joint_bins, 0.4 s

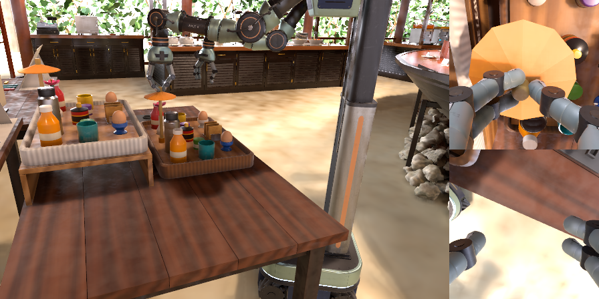R joints 26 -3 78 -4 -97 30, 577 -221 972, 10 -2 -99, 87 -49 10, 71, tips 0 -45 145, 12 44 146, -12 44 147. L joints 44 0 55 0 -97 29, 642 240 1011, 3 1 -100, -87 -49 -3, 4, tips 0 12 146, 12 -7 146, -12 -11 146. Torso joints 890. Base. Camera 217 1416 1259, 14 -92 -37, -99 -16 3

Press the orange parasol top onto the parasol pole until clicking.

128 128 128 128 128 128 145 128 128 128 128 128 128 128 128 128 128 128 128 128 128 128 28 128 134 129 128 122 129 128 122 129 128 128 128 128
